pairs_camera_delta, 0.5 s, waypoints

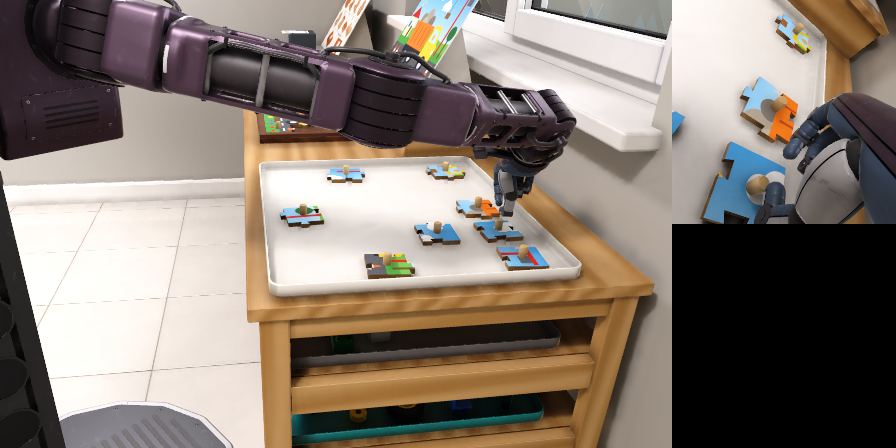R 264 -21 935, -2 90 43, 6 -43 90, 13, tips 15 22 90, 14 57 92, 6 37 63, -8 34 55, -18 33 50. Base. Camera 1161, 2 -90 -43

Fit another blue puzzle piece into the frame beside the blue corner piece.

position x=+0 y=+11 z=+3 rotation rx=-0.4 ry=+0.0 rz=+0.1 grip=-1 thumb thumb_x=+0 thumb_y=+1 thumb_z=+0 middle middle_x=+0 middle_y=+0 middle_z=+0 ring ring_x=+0 ring_y=+0 ring_z=+0 little little_x=+0 little_y=+0 little_z=+0
